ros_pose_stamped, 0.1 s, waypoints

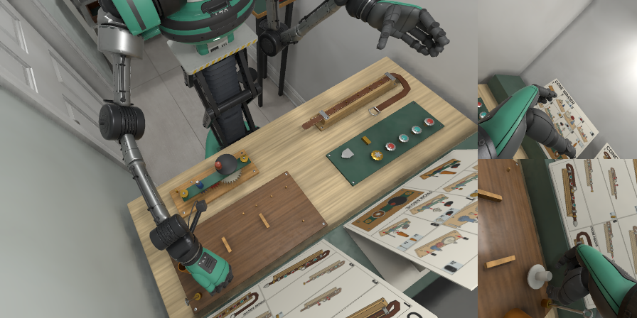R 646 -373 80, 21 -31 -93, 82 57 -1, 23, tips 15 21 124, 15 73 125, 7 44 74, -10 40 66, -21 39 60. L 486 260 391, 80 -60 -5, -60 -80 -2, 96, tips 15 12 123, 21 -106 124, 4 -106 125, -13 -107 122, -28 -104 102. Base. Camera 684 -247 770, -40 14 -91, 51 86 -9
right_pose: {position: {x: 0.6455, y: -0.3732, z: 0.0803}, orientation: {x: 0.453, y: 0.872, z: -0.090, w: 0.164}}
right_gripper: {position: 0.0225}
right_thumb: {thumb_x: 0.0154, thumb_y: 0.0207, thumb_z: 0.1243}
right_index: {index_x: 0.0153, index_y: 0.0726, index_z: 0.1255}
right_middle: {middle_x: 0.0067, middle_y: 0.0437, middle_z: 0.0737}
right_ring: {ring_x: -0.0099, ring_y: 0.0404, ring_z: 0.0659}
right_little: {little_x: -0.0215, little_y: 0.0387, little_z: 0.0597}
left_pose: {position: {x: 0.4860, y: 0.2598, z: 0.3914}, orientation: {x: 0.684, y: -0.236, z: 0.658, w: 0.209}}
left_gripper: {position: 0.0960}
left_thumb: {thumb_x: 0.0151, thumb_y: 0.0120, thumb_z: 0.1231}
left_index: {index_x: 0.0211, index_y: -0.1056, index_z: 0.1242}
left_middle: {middle_x: 0.0040, middle_y: -0.1062, middle_z: 0.1253}
left_ring: {ring_x: -0.0126, ring_y: -0.1069, ring_z: 0.1215}
left_little: {little_x: -0.0281, little_y: -0.1044, little_z: 0.1022}
base: {forward: 0.0000, left: 0.0000, turn_left: 0.000}

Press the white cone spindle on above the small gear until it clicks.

right_pose: {position: {x: 0.6455, y: -0.3732, z: 0.0543}, orientation: {x: 0.456, y: 0.871, z: -0.089, w: 0.158}}
right_gripper: {position: 0.0217}
right_thumb: {thumb_x: 0.0156, thumb_y: 0.0211, thumb_z: 0.1243}
right_index: {index_x: 0.0153, index_y: 0.0712, index_z: 0.1255}
right_middle: {middle_x: 0.0067, middle_y: 0.0433, middle_z: 0.0731}
right_ring: {ring_x: -0.0100, ring_y: 0.0406, ring_z: 0.0657}
right_little: {little_x: -0.0211, little_y: 0.0392, little_z: 0.0594}
left_pose: {position: {x: 0.4862, y: 0.2592, z: 0.3919}, orientation: {x: 0.684, y: -0.236, z: 0.658, w: 0.209}}
base: {forward: 0.0002, left: 0.0004, turn_left: 0.000}
